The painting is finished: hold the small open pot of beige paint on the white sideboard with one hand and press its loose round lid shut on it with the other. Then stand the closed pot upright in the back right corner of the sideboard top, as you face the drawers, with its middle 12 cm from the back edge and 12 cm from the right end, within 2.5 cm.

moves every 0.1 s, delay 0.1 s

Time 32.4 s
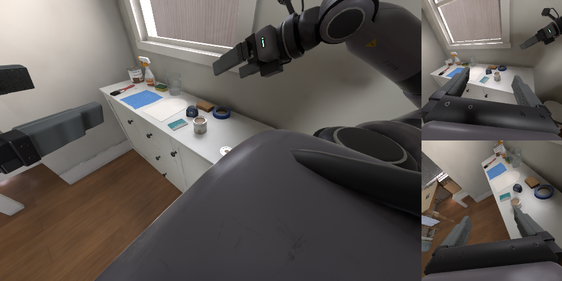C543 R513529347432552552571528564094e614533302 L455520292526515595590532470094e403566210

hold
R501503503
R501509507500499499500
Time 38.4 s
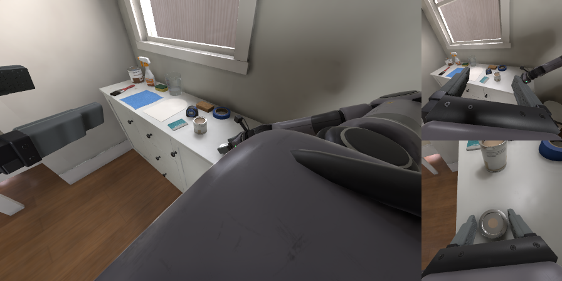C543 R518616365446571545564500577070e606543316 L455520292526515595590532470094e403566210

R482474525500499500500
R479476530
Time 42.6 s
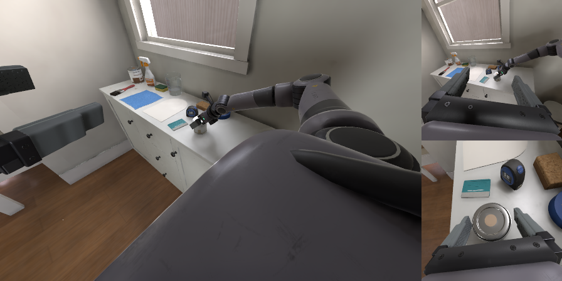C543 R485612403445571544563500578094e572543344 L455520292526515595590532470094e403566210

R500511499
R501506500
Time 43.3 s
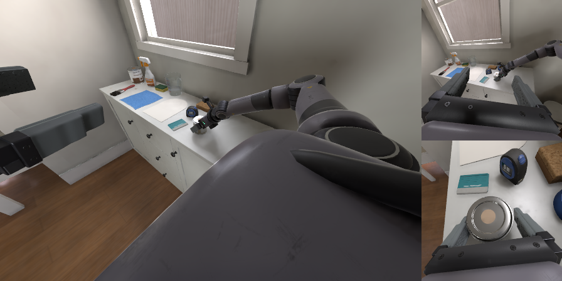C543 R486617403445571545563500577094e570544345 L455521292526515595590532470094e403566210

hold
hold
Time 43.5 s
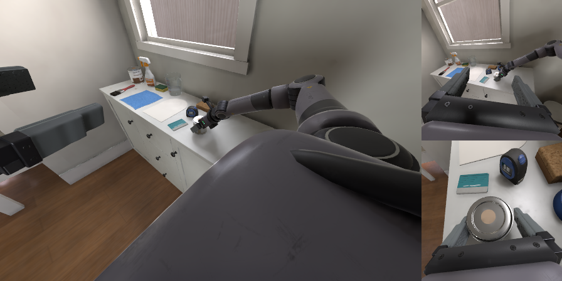C543 R486617403446571545563500577094e570544345 L455521292526515595590532470094e403566210

hold
hold
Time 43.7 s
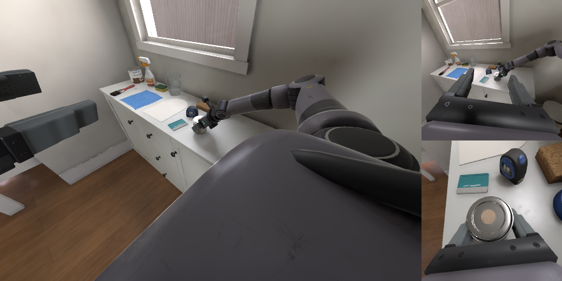C543 R486617403446571545563500577075e570544345 L455521292526515595590532470076e403566210

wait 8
R499498499500499500500 L501503501499501500500
R499494498500497500500 L503508503498502501500
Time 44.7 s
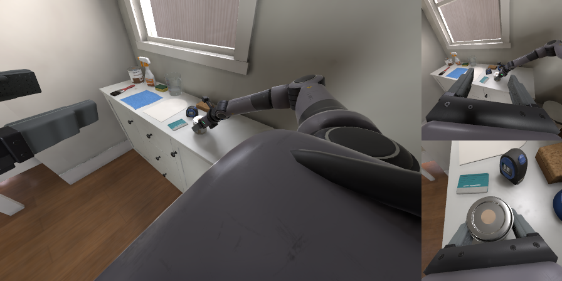C543 R486617403446571545563500577075e570544345 L455521292527515595590532470076e403566210

R499489492500495501500 L505515506496504501500
R498486483500492501500 L508523508493507502500
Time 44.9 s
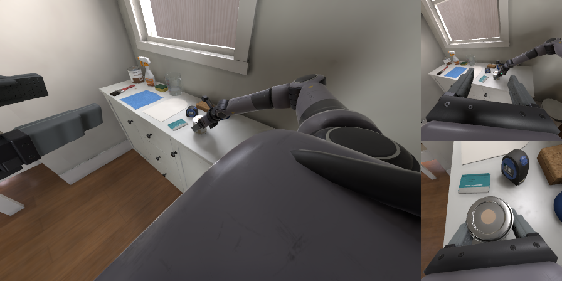C543 R485615402445571543561500579075e570544345 L456523293528518594589532467076e404567210

R496487472500489500500 L510530510492510503500
R495492461500486500500 L511534511491511503500
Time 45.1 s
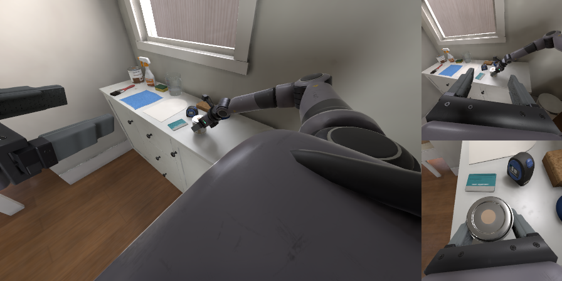C543 R485613398442571539556500583075e573543344 L458528295534523591586532460076e404567210

R494497454499485500500 L511534512490510502500
R494499452499485500500 L512534512490510503500
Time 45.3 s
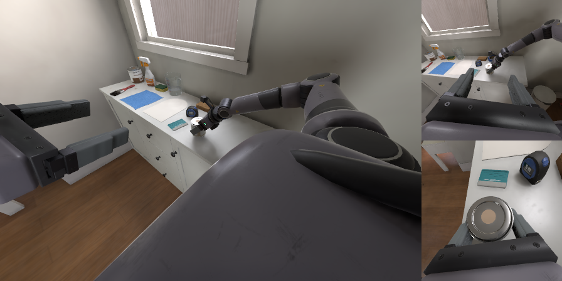C543 R484611389438571533547500588075e576542342 L461536297540530586582530451076e404569209

R494500451500484501500 L512534511490511503500
R495500450500484501500 L511534511490511503500
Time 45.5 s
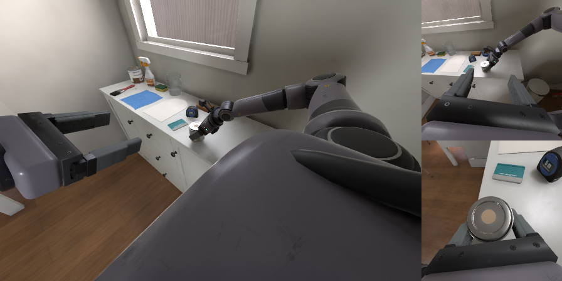C543 R483611379435571526537500593075e579542341 L463543300546537581577528443076e405569210

R495500450500485500500 L511534511490510503500
R495500450500485500500 L511534511491510503500
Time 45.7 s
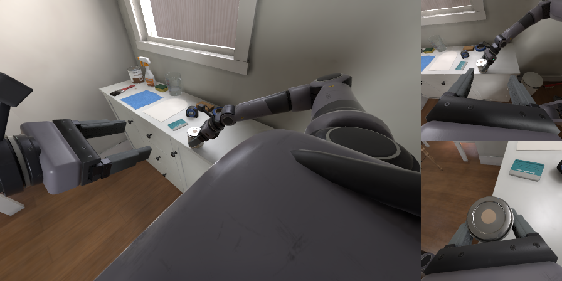C543 R482611368432571518526500597075e581541340 L465550302551544574572525435076e406570212

R495501449500484500500 L511534510491511503500
R495500450499484500500 L510534510490511503500
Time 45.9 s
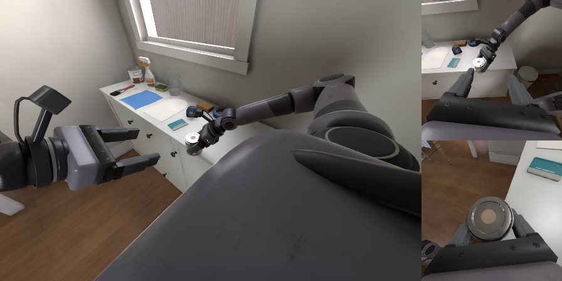C543 R481612358431571511515500599075e583541339 L468558305556550567566522428076e408570214

R495500450499485500500 L510533510490510503500
R496500450500485500500 L510533510490510503500
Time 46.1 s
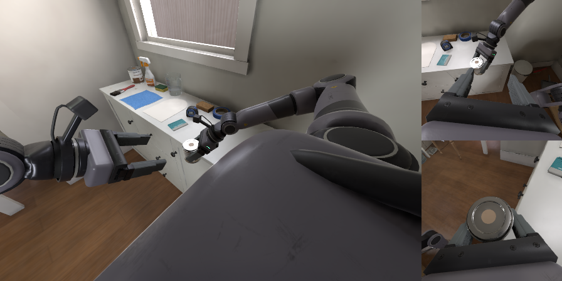C543 R480612347430571502504500600075e583541338 L470565307560556558559518422076e410570217

R496500451500485500500 L510533510490510503500
R496500451500484500500 L510534510490511503500
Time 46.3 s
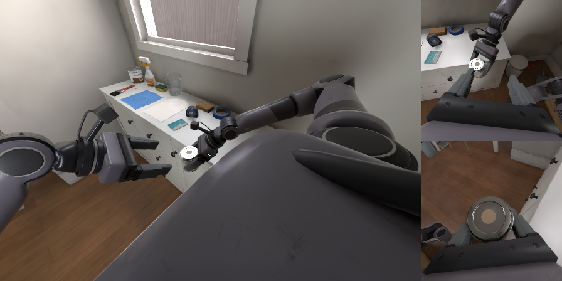C543 R479612337430571495493500600075e583542339 L472572309563561549553513416076e412569221

R496500453499484500500 L510533510491510503500
R497500460499485500500e490500507 L509531510492509503500
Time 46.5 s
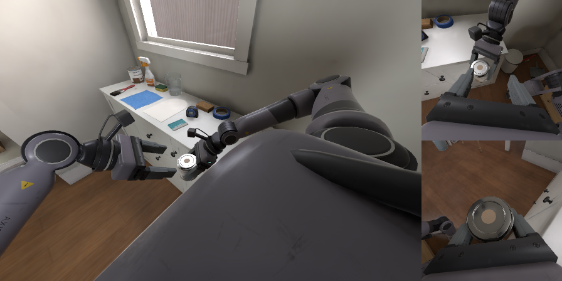C543 R478612326431571487481500598075e582542339 L474579311565565539545508411076e416569225

R498499470500488501500 L507525508493508503500
R499498482500491501500 L505518505494506502500
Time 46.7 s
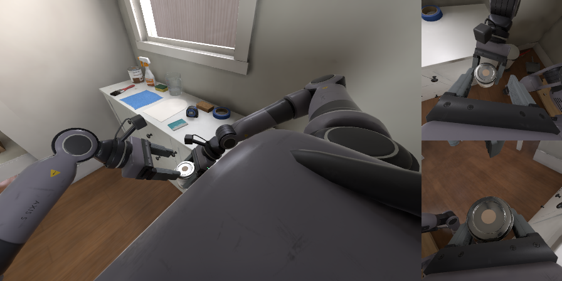C543 R477612318433571479471501596075e580543340 L476586314566569531539503408076e420568229

R500499491500494500500 L503510503497503501500
R500500497
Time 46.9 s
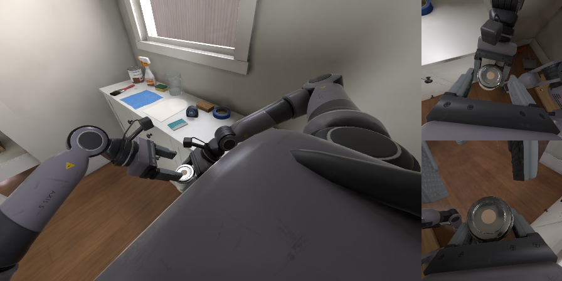C543 R477611315434571475466500594075e579542341 L477589314566570525536500407076e423567232

L501501500500500500500
hold
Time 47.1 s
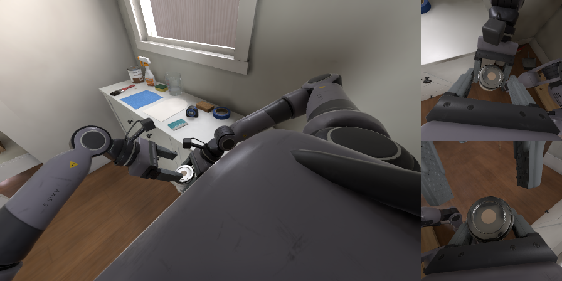C543 R477612315434571475464500593075e578542341 L477589315566571525535500406076e423567233

R500499500 L500500500
L500501500500500500460
L502502501500500500460
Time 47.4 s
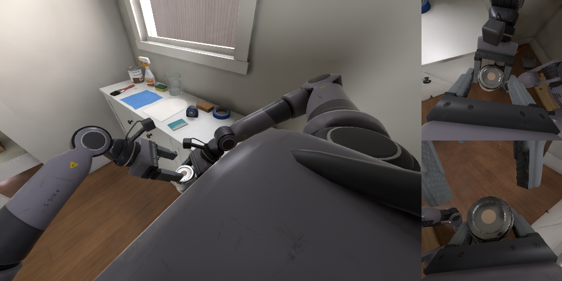C543 R477612315434571475464500593075e578542341 L478589315566571525535500406076e423567233

L505504502500500500460
L508507502500500500460
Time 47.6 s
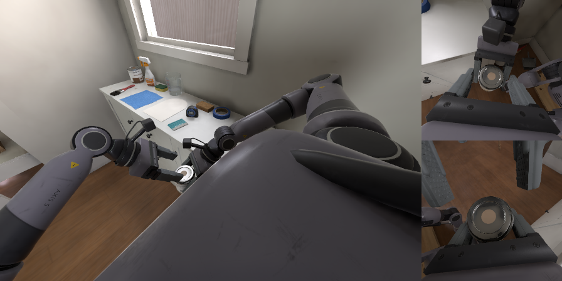C543 R477612315434571475464500593075e578542341 L478590315566571525535500406072e424567233

L509509502500500500480
L510509502
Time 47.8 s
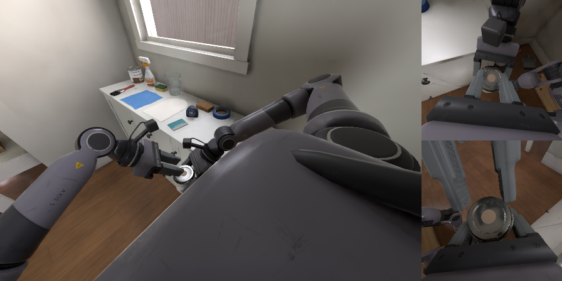C543 R477612315434571475464500593075e578542341 L479591315566571525535500406036e425568233

L509508502
L506506502
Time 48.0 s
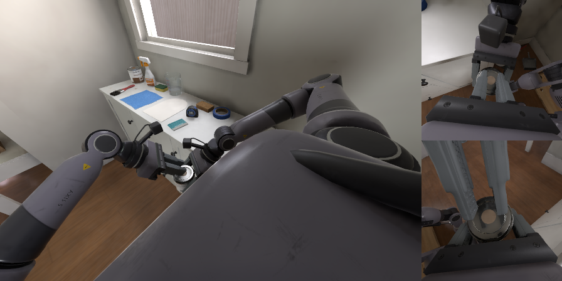C543 R477612315434571475464500593075e578542341 L481593316566571525535500406020e426568234

L503504501
hold
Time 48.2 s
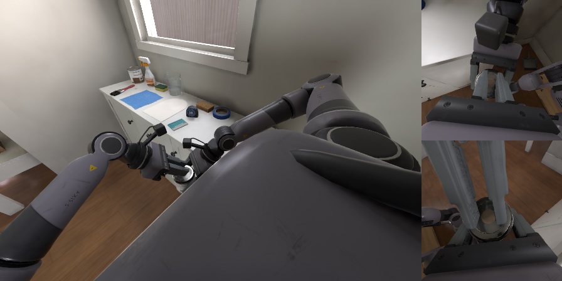C543 R477612315434571475464500593075e578542341 L483594316566571525535500406020e427569234

hold
hold
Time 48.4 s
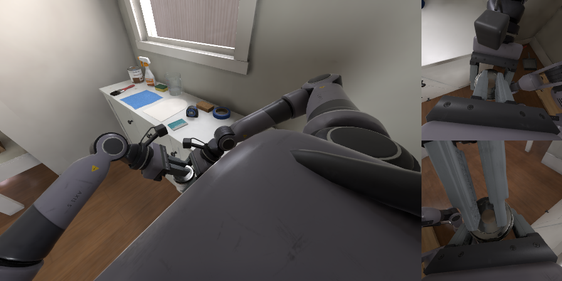C543 R477612315434571475464500593075e578542341 L483595316566571525535500406020e427569234

L500500500
L500502500500500501500
L500504499
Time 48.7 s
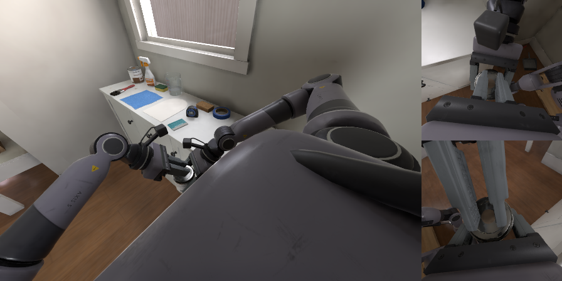C543 R477612315434571475464500593075e578542341 L483595316566571525535500406020e427569234

L500504499
L499503500
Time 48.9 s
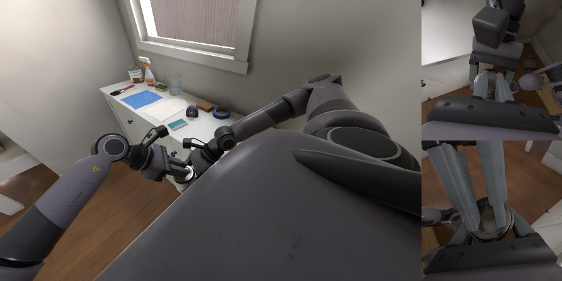C543 R477612315434571475465500593075e578542341 L483596316566571525535500406020e427569234

L499503500
R500499500 L500503500
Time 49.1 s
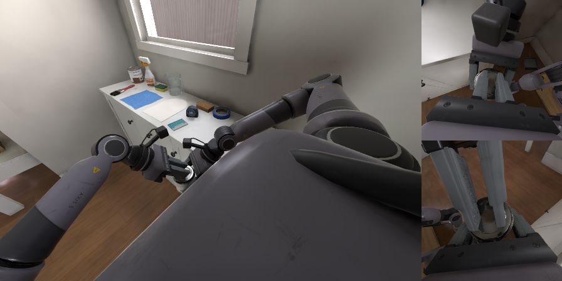C543 R477612315434571475465500594075e578542341 L483596316566571525535500406020e427570234

L500504500
L500505500
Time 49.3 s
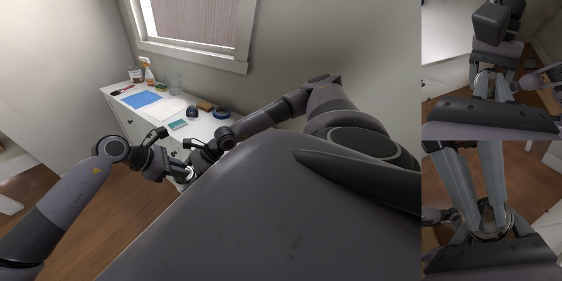C543 R477612315434571475465500593075e578542341 L483596316566571525535500406020e427570234

L500505500
L500506499
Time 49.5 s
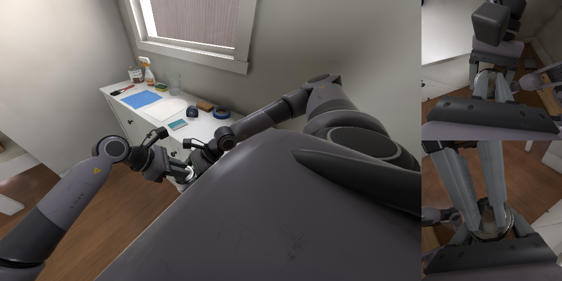C543 R477612315434571475465500594075e578543341 L483597316566571525535500406020e427570234

L500507499
L500508499
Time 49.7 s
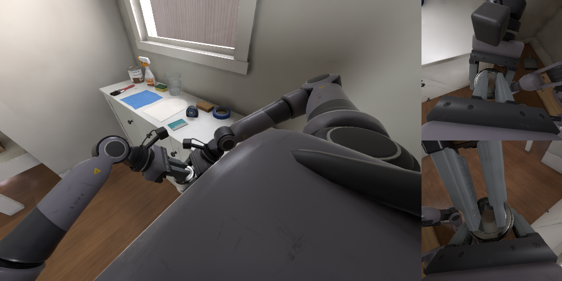C543 R477612315435571475465500593075e578543341 L483597316566571525535500406020e427570234

L500508500
L500509500
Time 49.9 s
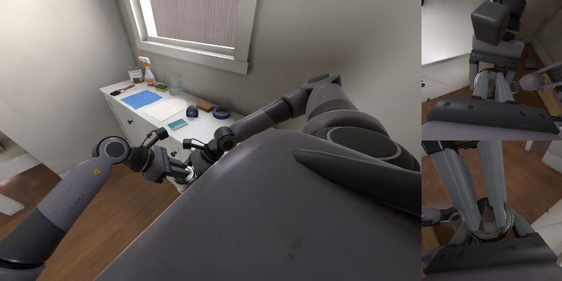C543 R477612315435571475465500594075e578543341 L483597316566570525535501406020e427570234

L500509500
L500510499
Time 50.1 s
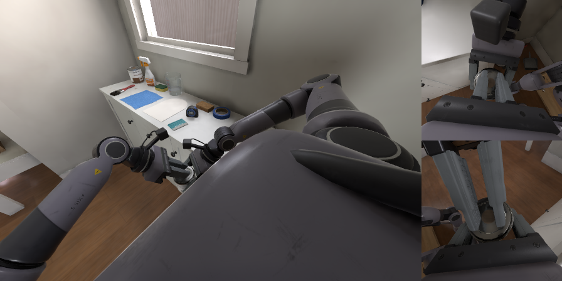C543 R477613315435571475465500594075e578543342 L483598316566570525535500406020e427570234

L500510499
L501510500
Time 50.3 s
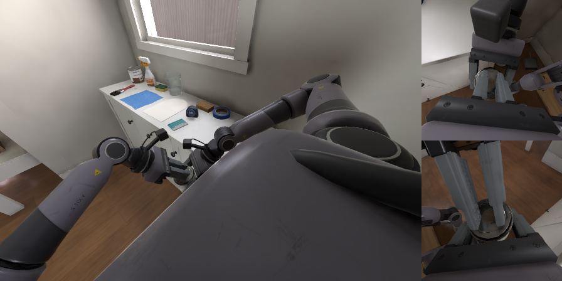C543 R478613315435571475465500594075e578543341 L483598316566571525535500406020e427570234

L501510500
L502510500
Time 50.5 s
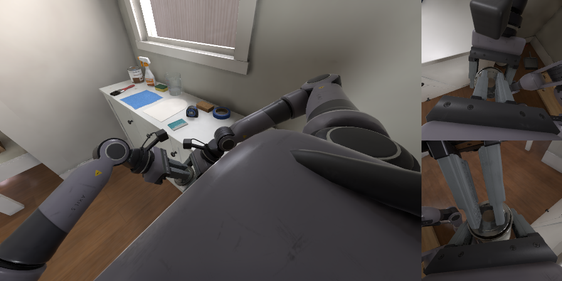C543 R478613315435571475465500594076e578543341 L483599316566571525535500406020e427571234

L502509500
L502509500
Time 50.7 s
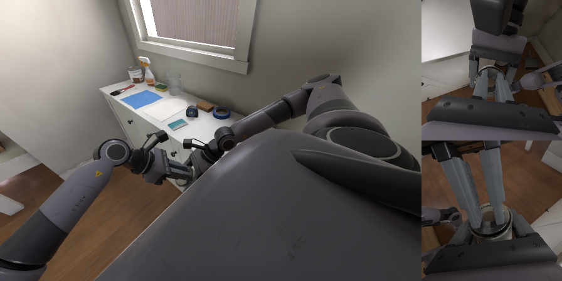C543 R478613315435572475465500594075e578543341 L483600316566571525535501406020e427571233

L502510500
L502511500
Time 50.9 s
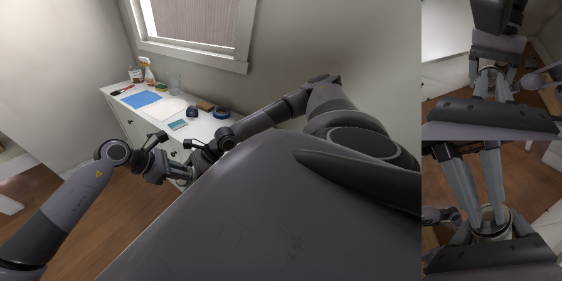C543 R478613315435572475465500594075e578543341 L483600316566571525535501406020e427571233

R500499500500500500500 L500500500500500500500
L501499500
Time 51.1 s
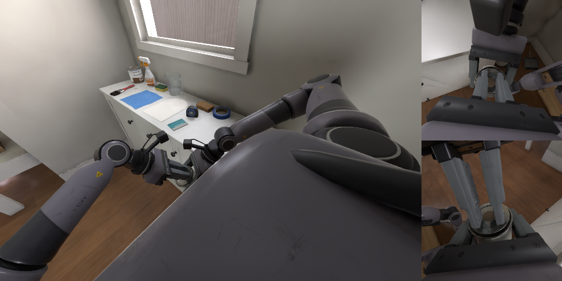C543 R478613315435572475465500594075e578543341 L483600316566571525535501406020e428571233

hold
hold
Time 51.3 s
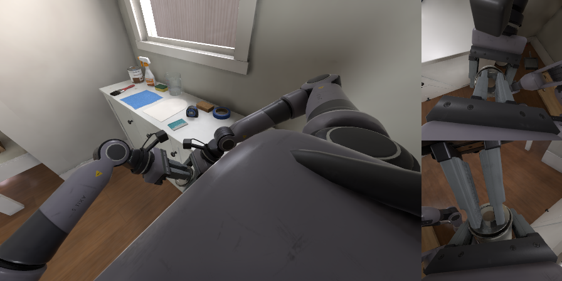C543 R478613315435572475465500594075e578543342 L483600316566571525535501406020e427571233

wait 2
L499497498499500500540
R501499500 L495491497499500500540
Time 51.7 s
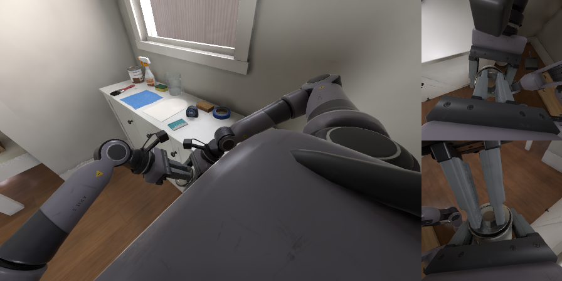C543 R478613315435572475465500594075e578543341 L483600316566571525535501406020e427571233

R503497502499501502500 L486483495499499500540
R506493506498502505500 L479479492500499500540
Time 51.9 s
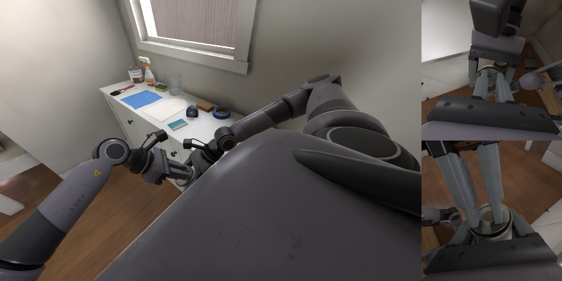C543 R478613315434571475465500594075e579542341 L481597315566571525535500406020e425570233

R511488510497504509500 L472477489500500500540
R514484513496506512500 L468477488500500500517
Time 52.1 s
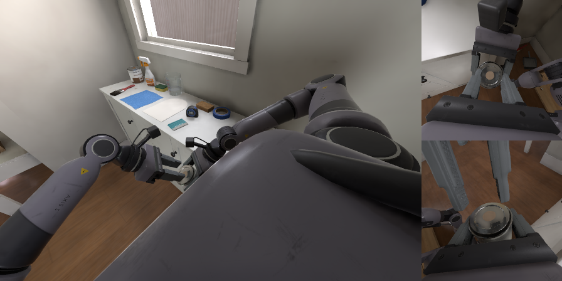C543 R479611317432569475466500594075e581542340 L478594314566571525536500407059e423569232

R517486517497507512500 L468479488
R518489520498508510500 L472483489
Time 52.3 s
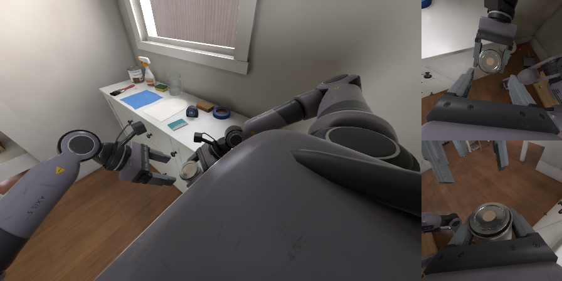C543 R482608320425562477471500596075e587541336 L471589311566571525536500407076e419567229

R519491523498509510500 L474485491
R522493528499511511500e530509468 L479487492
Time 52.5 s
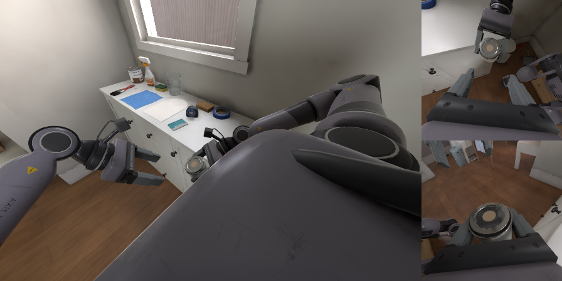C543 R486606324420557481477500597075e593540331 L464585309566571525536500407076e415565227

R527495534499514511500e534520459 L485490494
R531496536499515511500e531527454 L492495497
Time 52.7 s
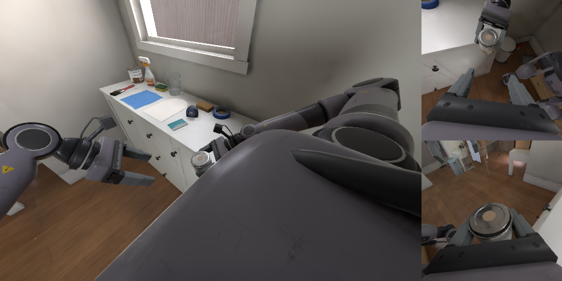C543 R491605330415551488485499599075e599541325 L460582307566571525536500407076e413564225

R532496536499515511500e524526456
R533498539499516509500
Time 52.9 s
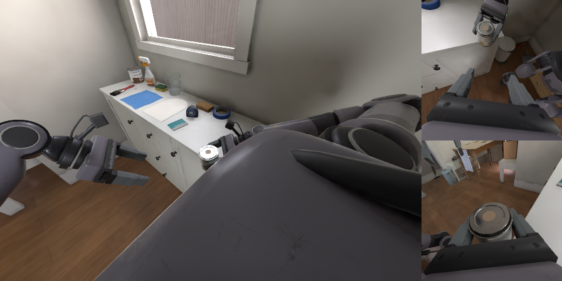C543 R498604338410544497496499600075e606547315 L458581306566571525536500407076e412563224

R534499541500517506500
R535501543500517503500
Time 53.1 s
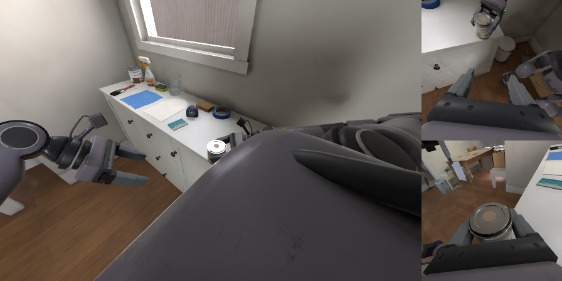C543 R505604346408538507508500600075e610551307 L457581306566571525536500407076e412563224

R536503544500518501500
R536503545500518500500 L500500500
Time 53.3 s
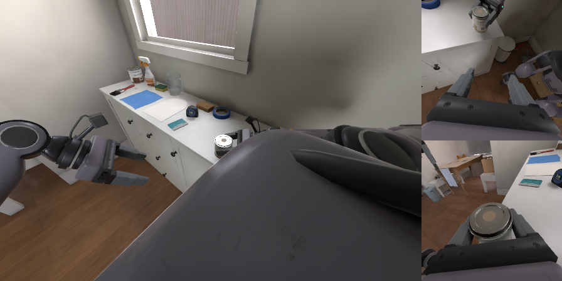C543 R513604355408535519521500598075e612554302 L458581306566571525536500407076e412563224

R537503545500519500500
R538503545500519500500
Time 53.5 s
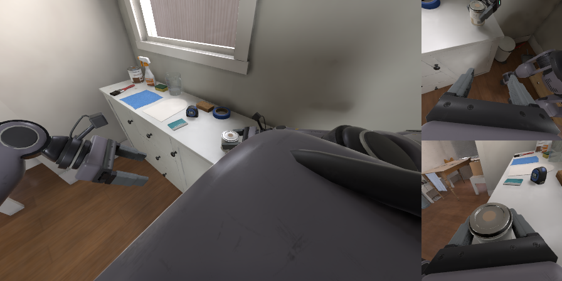C543 R521605365412535531533500594075e613555299 L458581306566571525536500407076e412563224

R538503545500518500500
R539502546500518500500
